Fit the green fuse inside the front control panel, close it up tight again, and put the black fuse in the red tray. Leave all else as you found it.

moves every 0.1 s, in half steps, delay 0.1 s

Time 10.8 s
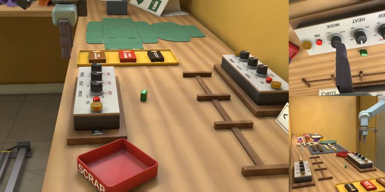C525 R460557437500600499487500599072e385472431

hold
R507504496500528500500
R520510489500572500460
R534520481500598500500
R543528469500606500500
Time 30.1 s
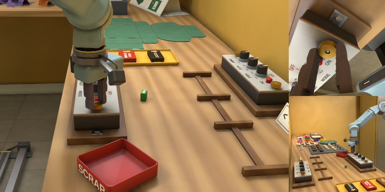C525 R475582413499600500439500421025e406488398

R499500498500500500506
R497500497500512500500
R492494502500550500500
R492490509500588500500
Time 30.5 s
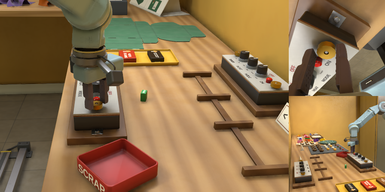C525 R474582412499600500432500426031e406488398

R494492513499604498500
R495496510500606500500
R497496511500608500500
R502498514500608500500
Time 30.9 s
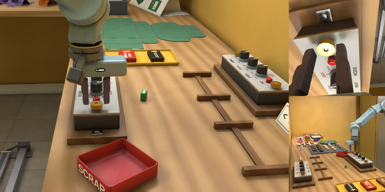C525 R473580414500600500400500495031e404485405

R504498513500606500500
R506500513500608500500
R508500512500608500500
R511500509500610500500
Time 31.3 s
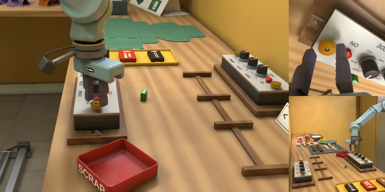C525 R474580417500600500428500569031e405484413

R513500506500612500500
R514500504500612500500
R515500499501612502500
R513500496501614502500
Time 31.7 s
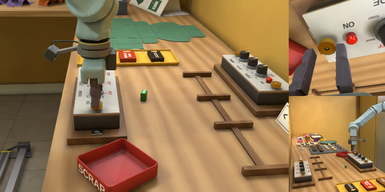C525 R477580418500600500504500600031e407484420

R515500493500618500500
R512500492500616500500
R509502489500616500500
R508500487500618500500
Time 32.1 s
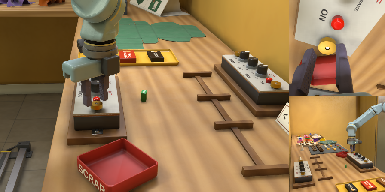C525 R480580417500600500580500560031e410486427

R504500486502616499500
R501500485502616499500
R497500484501618502500
R494500487501618502500
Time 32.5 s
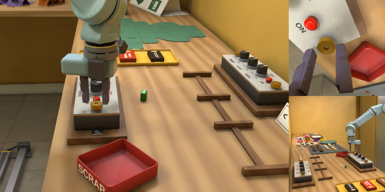C525 R480580413500600500597500475031e412487433

R491502490500616500500
R487506492500618500500
R487510494501606502500e505510528
R492510496500564500500
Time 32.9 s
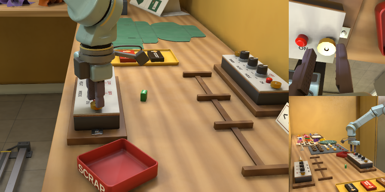C525 R478580411500600500543500410031e413489441

R497506499
R500504500500502500500
hold
hold
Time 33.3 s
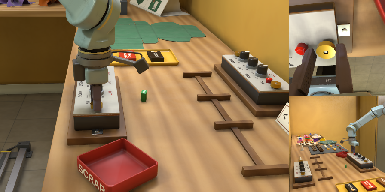C525 R478582411500600500525500403031e414490443

R500500500500500500487
R499500503
R500500506500492500500
R504500505500450500500
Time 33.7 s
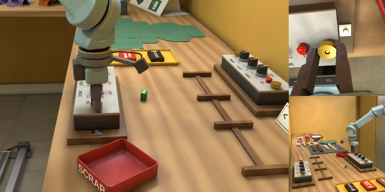C525 R477582412500600500526500403025e414490443

R508500506500406500500
R509500508500384500500
R508500510499380498490
R504500513499380498500
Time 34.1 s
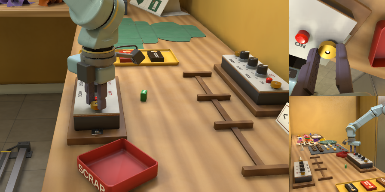C525 R479582413500600500581500442024e413489438

R502500514500380500500
R498500513500384500500
R496500514500384500500
R494500513500382500500
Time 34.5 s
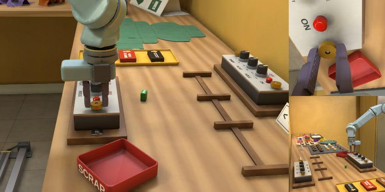C525 R480582415500600500596500528024e412487431

R491500511500382500500
R489500510500380500500
R487500506500382500500
R487500504500386500500
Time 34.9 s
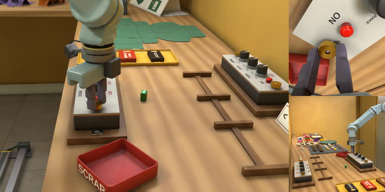C525 R478582417500600500538500592024e410486424

R485500501500388500500
R487500498500388500500
R486500496500386500500
R489500493500388500500
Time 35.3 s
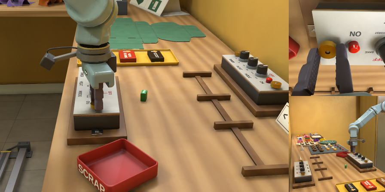C525 R476582418499600500455500589024e408485417

R491500490500388500500
R492500490500390500500
R494500489500392500500
R498500488500394500500e495506458
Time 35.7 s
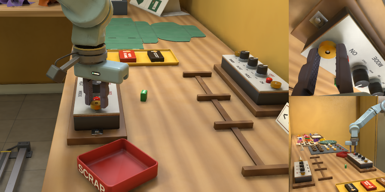C525 R474582416499600500403499526024e406485410

R500500487500394500500
R503500489500392500500
R505500490500392500500
R508500491500402500500
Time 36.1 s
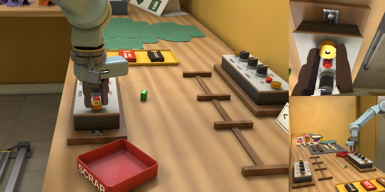C525 R474582413499600500414499448024e406487402

R504500494500442500500
R501500497500480500500
R502500499
hold
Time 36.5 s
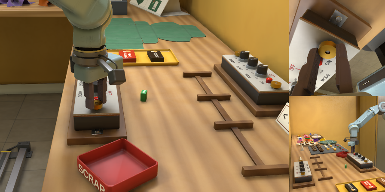C525 R475582413500600500439500421024e406488397

R500500500500502500510
R499500496500502500506
R497498497500512500500
R492494502500550500500
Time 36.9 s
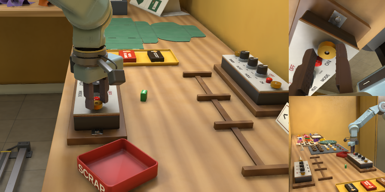C525 R475582412500600500438500422030e406488397

R490490509500588500500
R494490513500604500500
R497494511500606500500
R499498511500608500500
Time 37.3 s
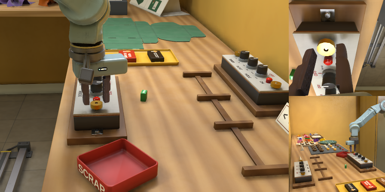C525 R473580414499600500403499475030e404486403

R500500513500608500500
R504500513500606500500
R506498513500606500500
R510500511500608500500
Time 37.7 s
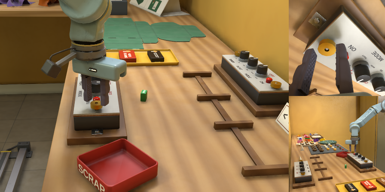C525 R474580416499600500415499553030e405484410

R511500509500610500500
R513500506500612500500
R514500504500612500500
R515500501500610500500
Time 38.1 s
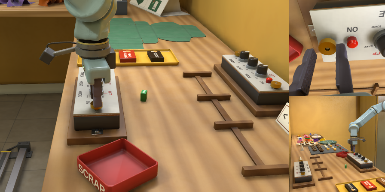C525 R476579418500600500483500599030e407484418

R514500498501614502500
R513500494501616502500
R511500490500616500500
R509500489500618500500
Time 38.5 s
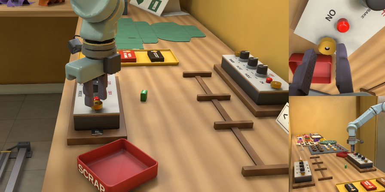C525 R479580417500600500564500577030e409485425

R506500487500618500500
R506502485501618502500
R501500485501616502500e507506521
R497500484500618500500
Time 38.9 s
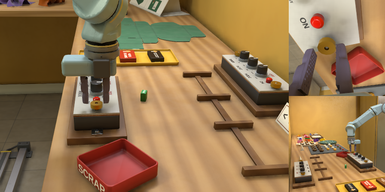C525 R481580414499600500600501498030e412487431

R494500487500618500500
R491502490500618500500
R489506491500616500500
R487508494502606499500
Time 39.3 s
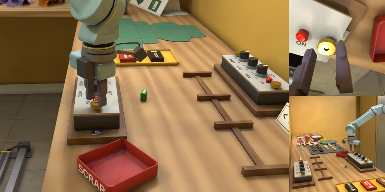C525 R479580412500600499560500420030e413488437

R492510496502562499500
R497508499
R500504500500502500500
hold
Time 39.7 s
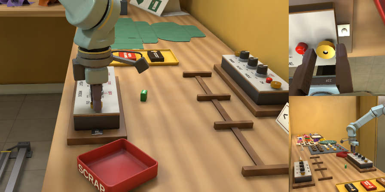C525 R478581411500600500525500403030e413490442

hold
R500500500500500500487
R499500504
R500500506500492500500
R505500503498450501500
